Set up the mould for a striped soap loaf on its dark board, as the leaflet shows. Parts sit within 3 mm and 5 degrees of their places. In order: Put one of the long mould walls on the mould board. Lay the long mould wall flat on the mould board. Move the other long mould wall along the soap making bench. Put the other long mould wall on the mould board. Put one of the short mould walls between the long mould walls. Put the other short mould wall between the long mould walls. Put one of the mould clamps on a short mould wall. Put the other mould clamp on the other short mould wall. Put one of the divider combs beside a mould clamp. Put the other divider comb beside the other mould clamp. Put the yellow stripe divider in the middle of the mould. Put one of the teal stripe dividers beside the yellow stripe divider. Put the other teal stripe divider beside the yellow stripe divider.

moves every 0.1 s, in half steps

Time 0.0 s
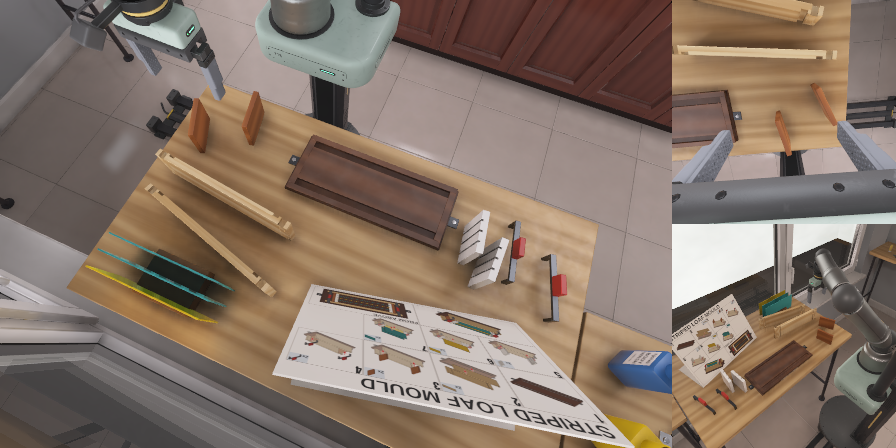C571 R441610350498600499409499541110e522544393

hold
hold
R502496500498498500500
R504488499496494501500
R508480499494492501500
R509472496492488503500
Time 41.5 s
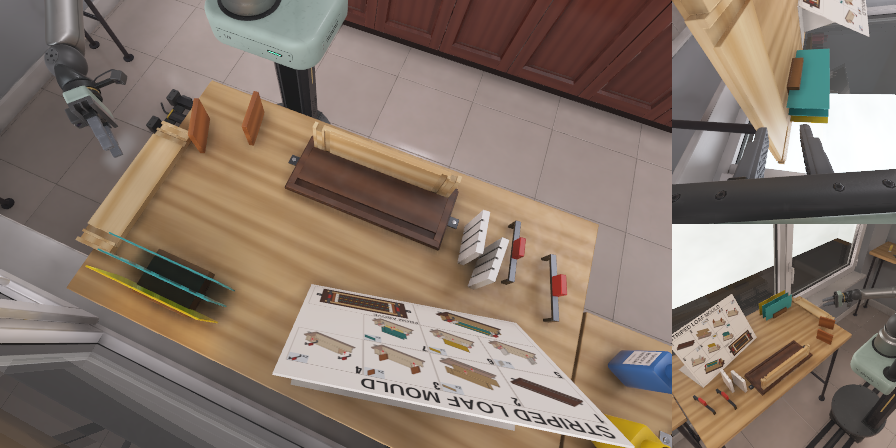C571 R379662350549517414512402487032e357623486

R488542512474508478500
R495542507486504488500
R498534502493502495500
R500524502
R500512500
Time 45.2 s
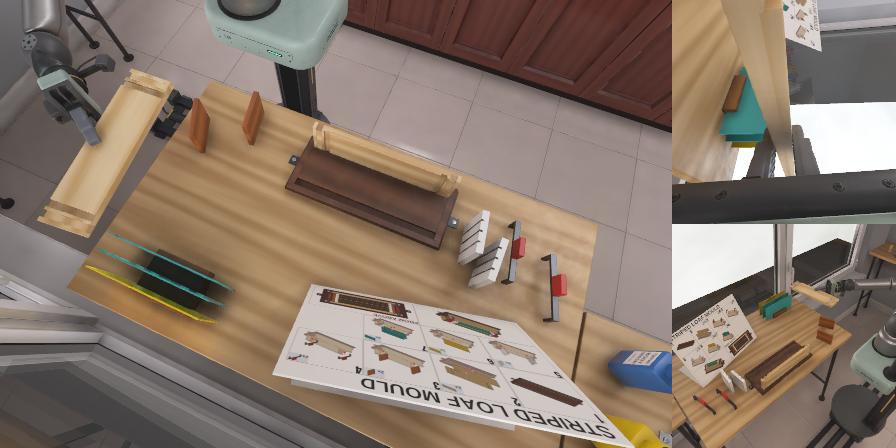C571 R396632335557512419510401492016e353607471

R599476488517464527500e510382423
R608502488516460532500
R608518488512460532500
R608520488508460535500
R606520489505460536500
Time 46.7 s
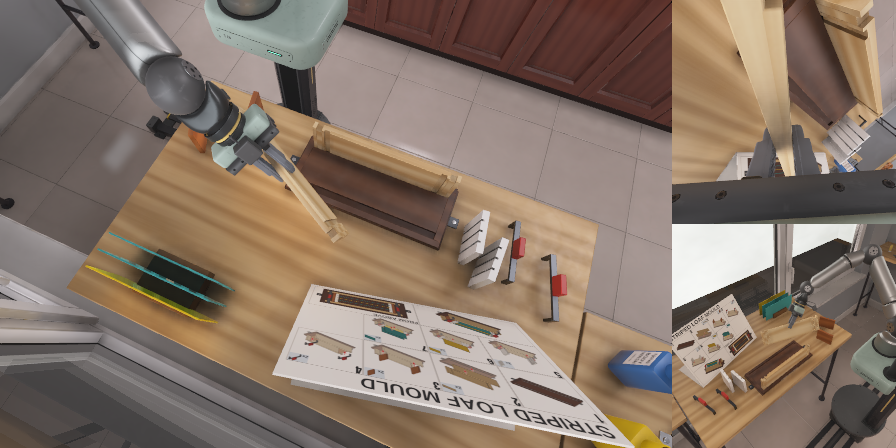C571 R479642326559579482574456551016e398557401

R602514481469462520500
R600514480468462516500
R598514480468462512500
R592514479469466508500
R582514483472470505500
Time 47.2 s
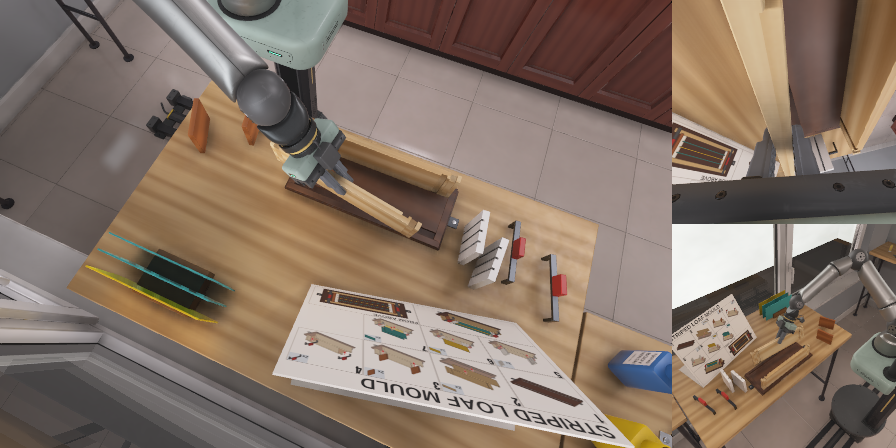C571 R510647321554581478551490585016e418558388

R557518488480478502500
R533520494488486500500
R514516497494494499500
R504510499
R498504500
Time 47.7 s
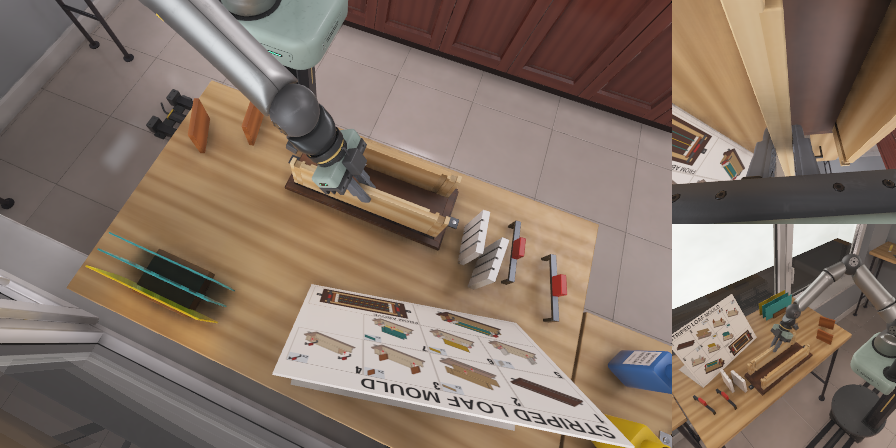C571 R519652319556579475540500592016e424562383

hold
R500500500
hold
hold
hold
R498504500
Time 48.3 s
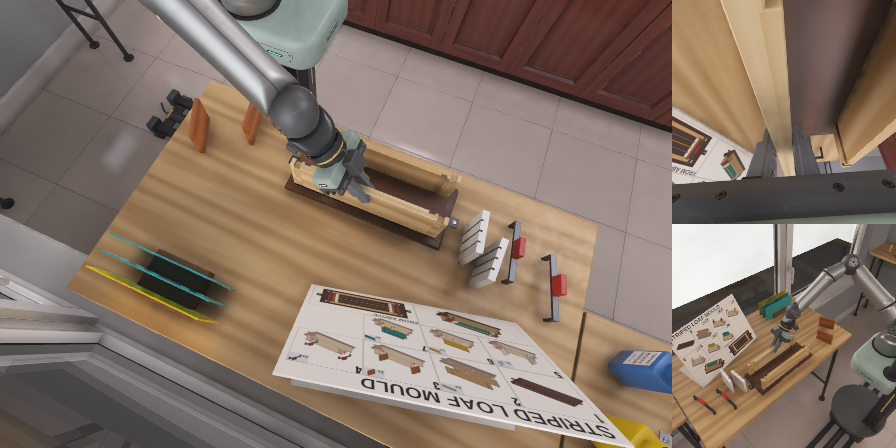C571 R519653319556579475540500592016e424562383

R498510500
R500512500
R500512500500502502500
R500510500
R498508500500500500500
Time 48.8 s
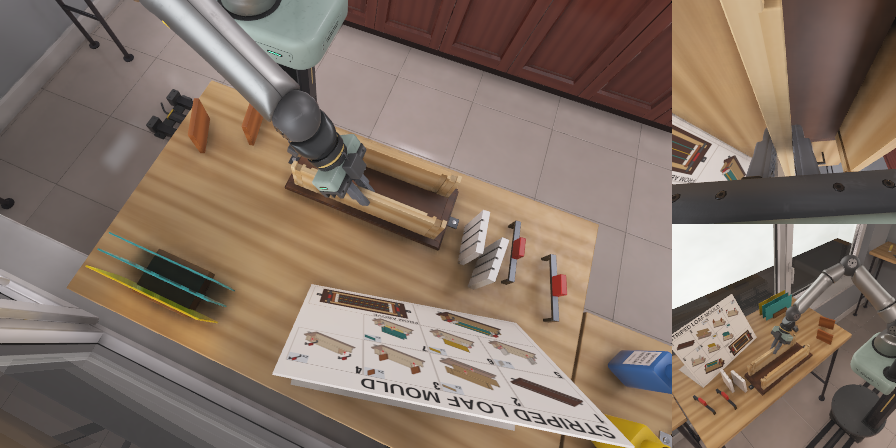C571 R519656319555579475541500591016e425563382

hold
hold
R500500500
hold
R500502500500500500512
hold
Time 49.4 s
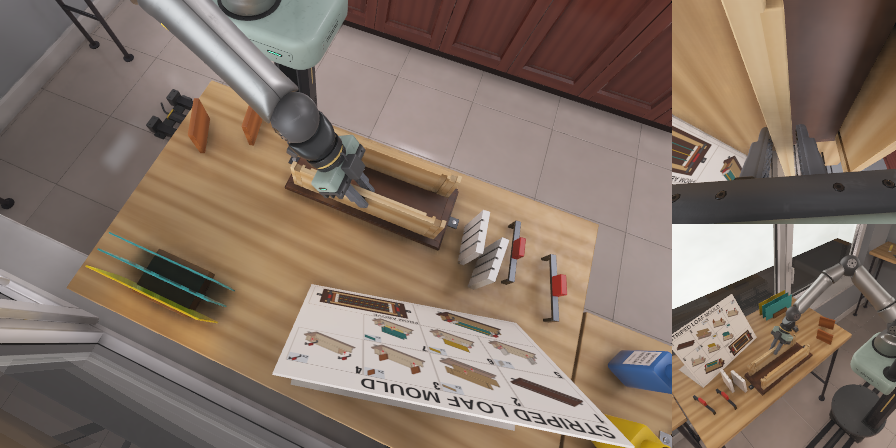C571 R519656319556579475541500591024e425563381

hold
hold
hold
hold
R500478500
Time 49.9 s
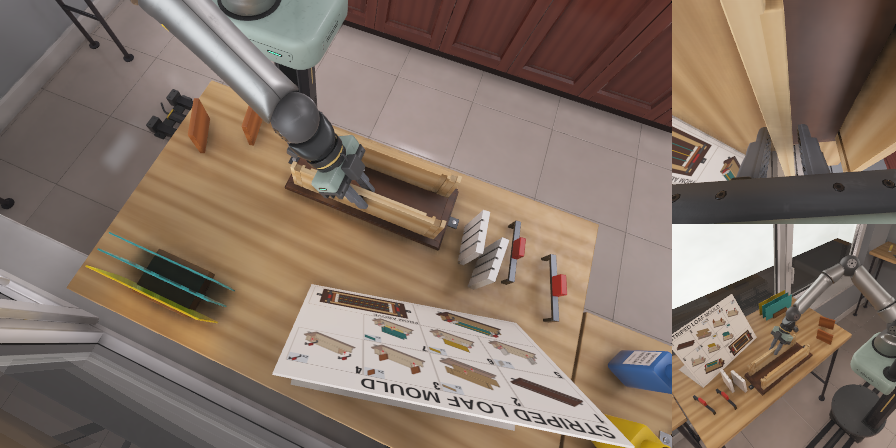C571 R519656319556579475541500591028e425563381

R496456503500502502500
R478442512501508504500
R456442524503516506508
R430460539503524508500
R414484550506530509500
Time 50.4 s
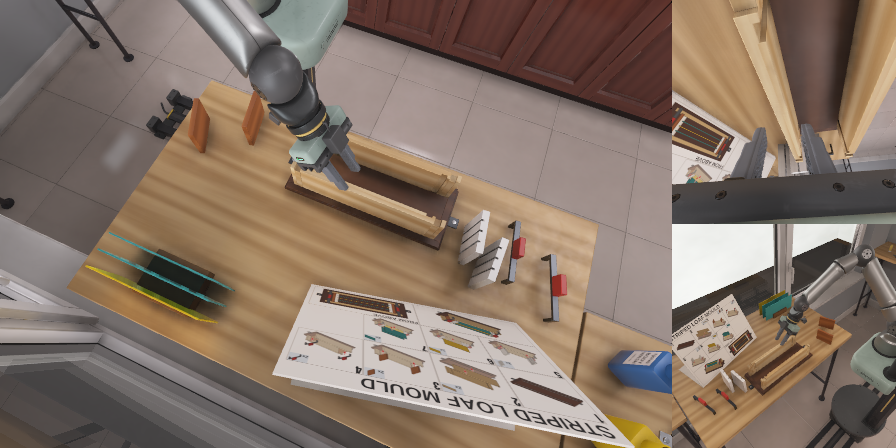C571 R507643325548582469554501584036e423549394

R406498556508534511500
R405504556508534511500
R404508554508534509500
R404510554510532508500
R405508556509532506500
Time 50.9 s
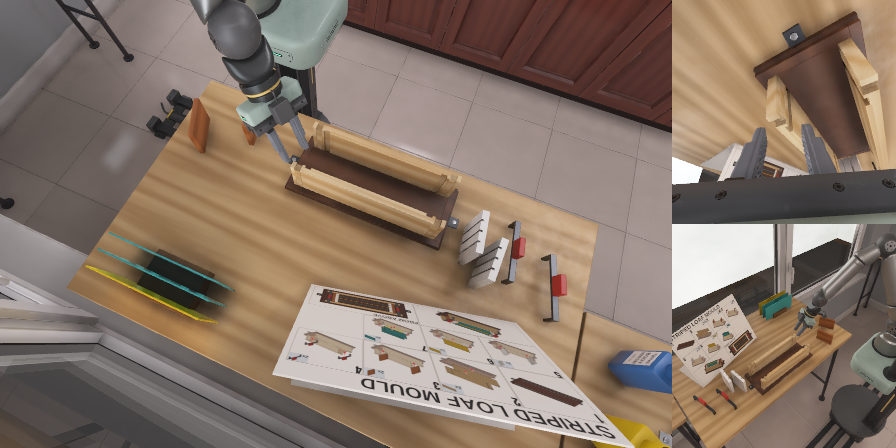C571 R483645339531588463576501565036e427532415

R405506556507534507500
R407508558509534506500
R407508558509532504500
R405508556509532502500
R406506556509534502500
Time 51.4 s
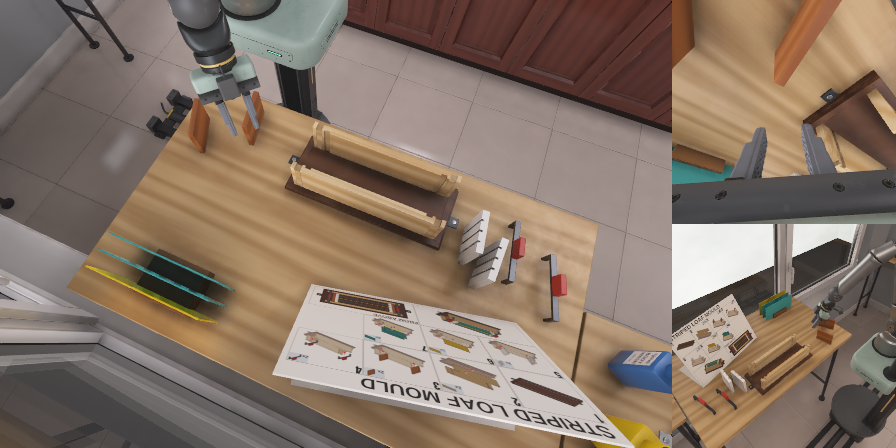C571 R456647354515592463592500539036e429524432

R407506558507534503500
R407506558507532503500e500490545
R410508555508532501500
R418506552506530501500
R437504542504522501500
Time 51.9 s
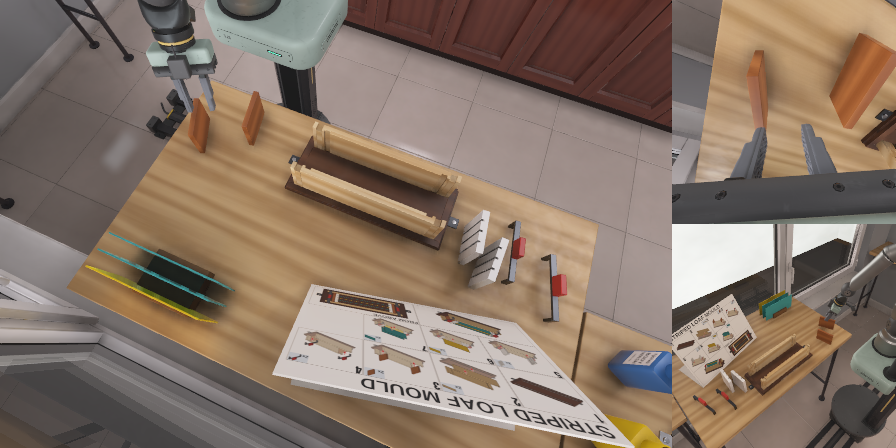C571 R429649369502594466600500506036e429521443

R454502529504516501500
R470502516502510500500
R484502511502506500500
hold
hold
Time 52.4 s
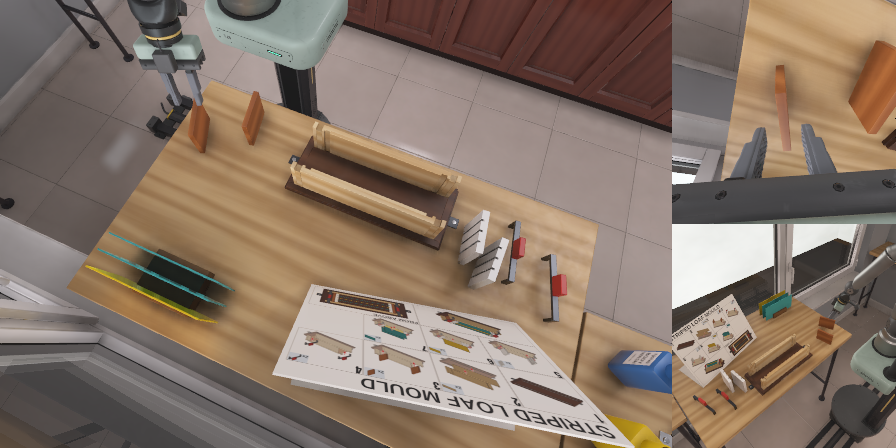C571 R423649373500595468600500499036e428521446

hold
hold
R499512496
R500526490
R499538484
R499544484
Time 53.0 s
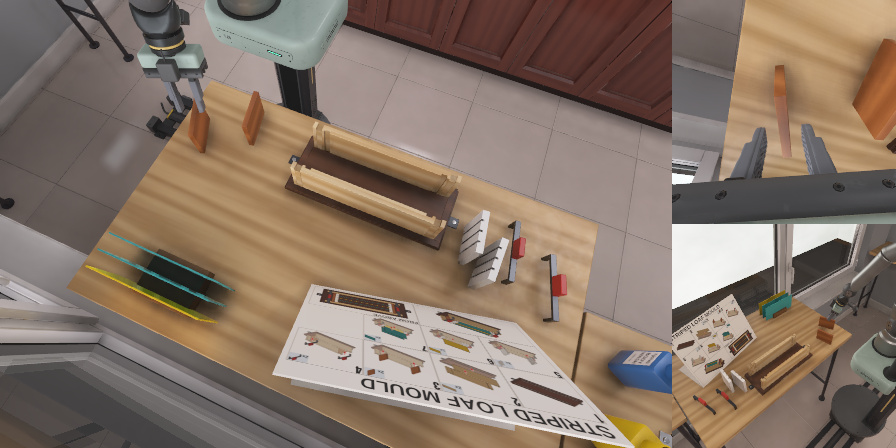C571 R423654371500595468600500500036e426523439

R500538488
R501528492
R501518494
R499510494
R500504498
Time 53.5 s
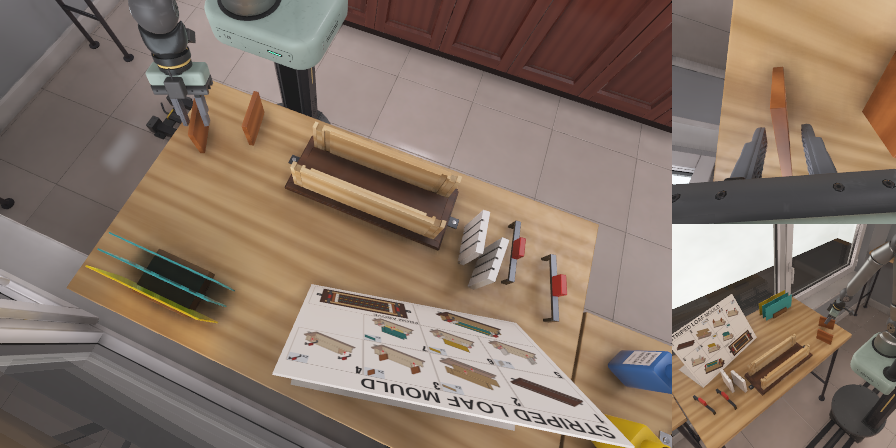C571 R423661368500595468600500500036e426526429

hold
hold
R500500500498500500464
hold
hold
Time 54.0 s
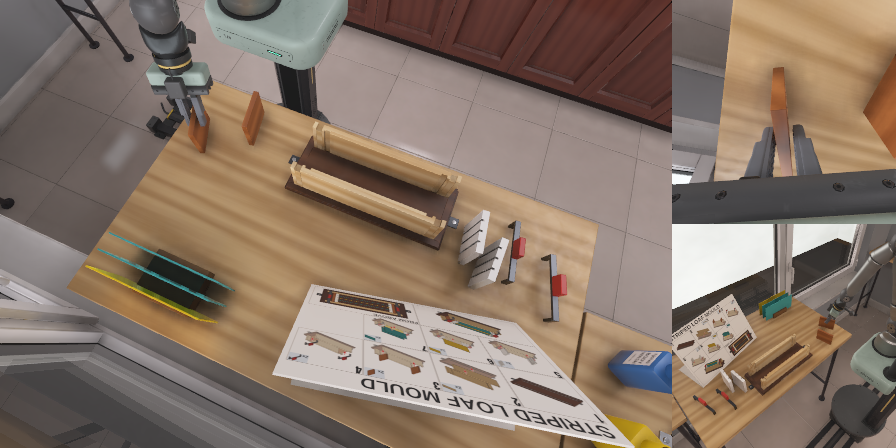C571 R423662368500594467600500500018e426526429

hold
hold
hold
R500478500
R502454500
R508428497500502500500
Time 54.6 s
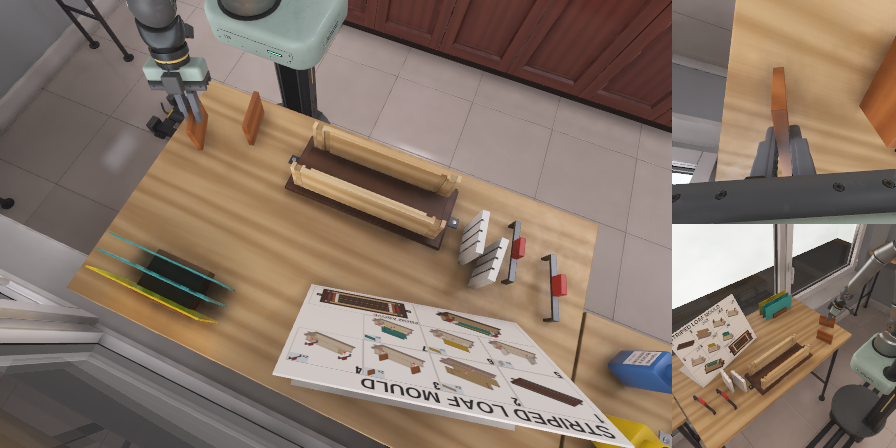C571 R423658368500594467600500499011e426524435

R521412490500504500500e556474571
R548418483502506500500
R575432474500510500500
R585456466500514500500
R595474464500516498500
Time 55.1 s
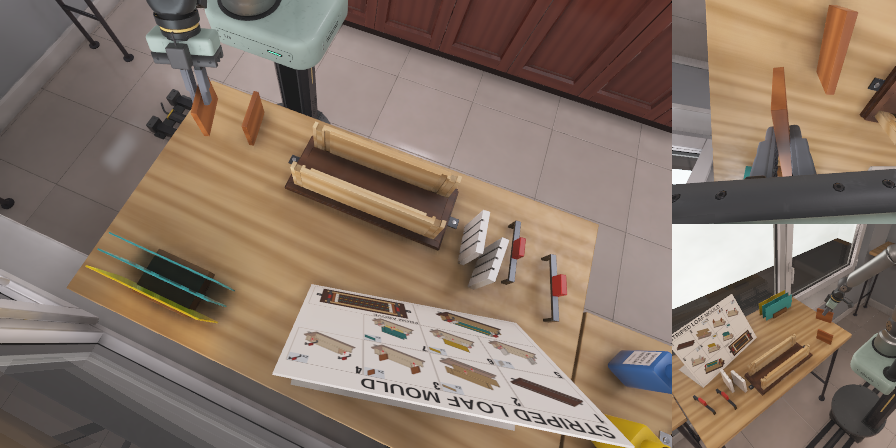C571 R438637363496595468600501491011e443519447

R599486462500518498500
R601490461498518500500
R601492461498518500500
R599492462500518498500
R599492462500518498500
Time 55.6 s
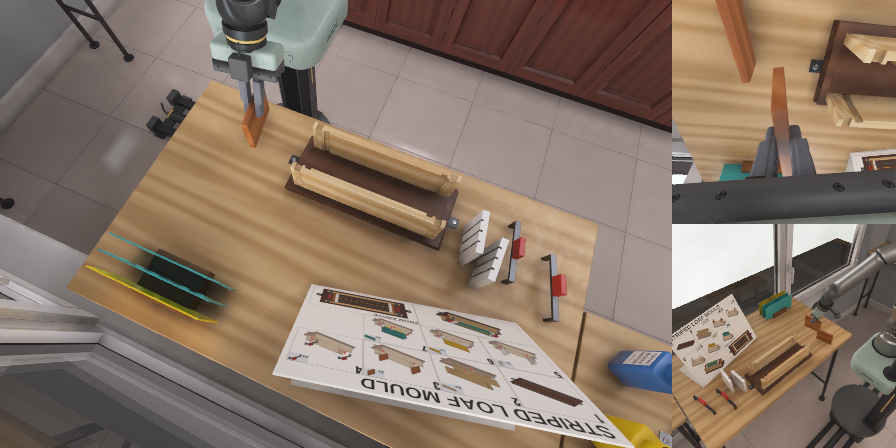C571 R463634355491594468597501476011e442521436

R599492464500518498500
R595494464498518498500e509526427
R588500468498516500500e516528430
R567508476500512500500
R546514484500508498500
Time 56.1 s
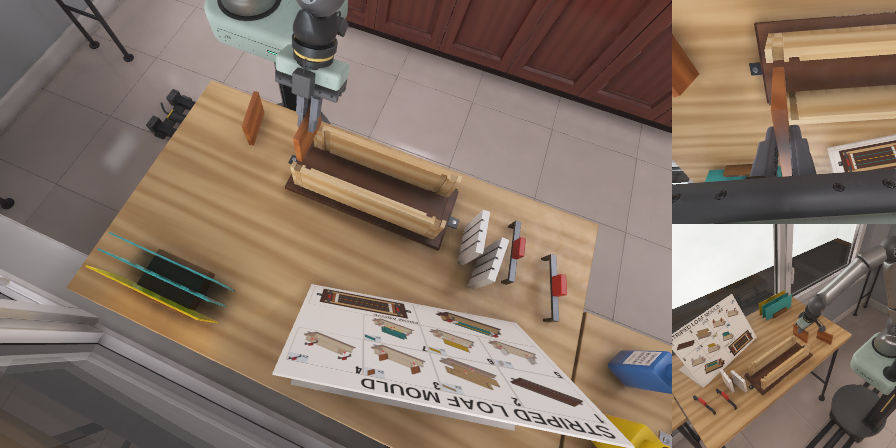C571 R490634345486594470592501461011e446528417

R521512492
R506510499
R500506500500500500500
hold
hold
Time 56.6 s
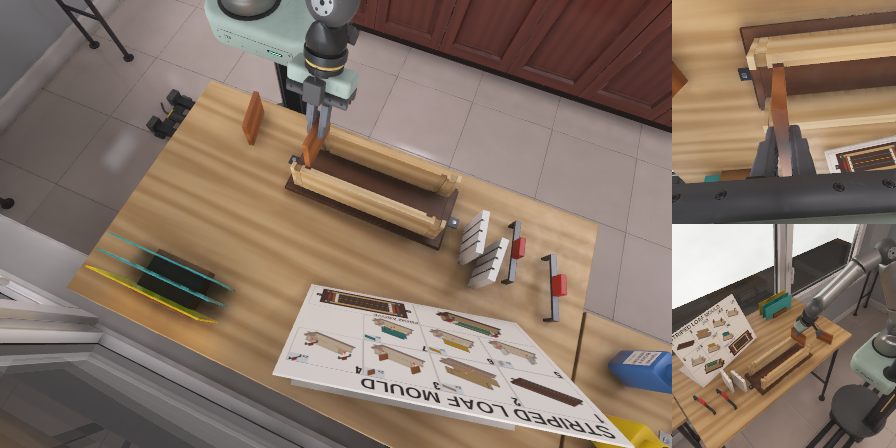C571 R493636344486594470591500459011e447530414

hold
R500508500
R498516500
R498520500
R498520502
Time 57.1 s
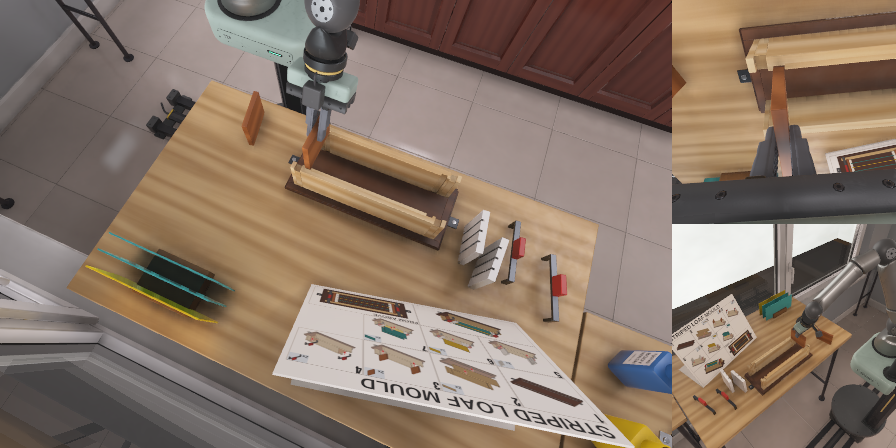C571 R493639344486594470591500459011e448530413

R500530502
R500542500
R500550498
R500554500
R500550502
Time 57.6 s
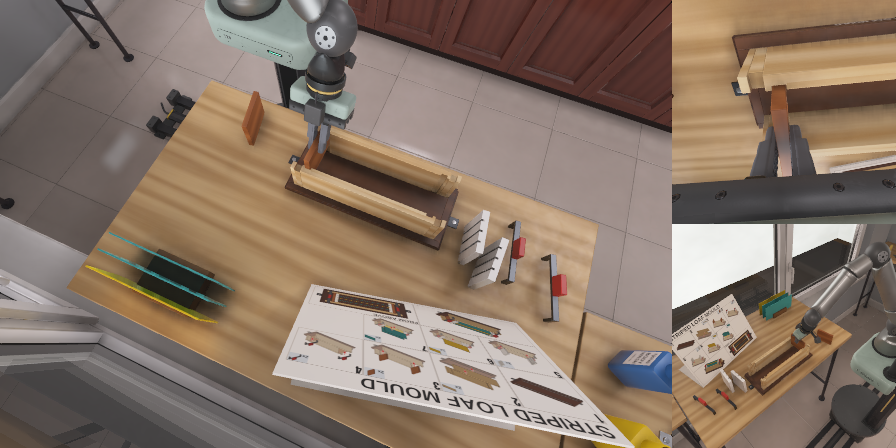C571 R493651344486594470591500459011e450534406

R500540502e505520473
R500526500
R500514500
R500506500
hold
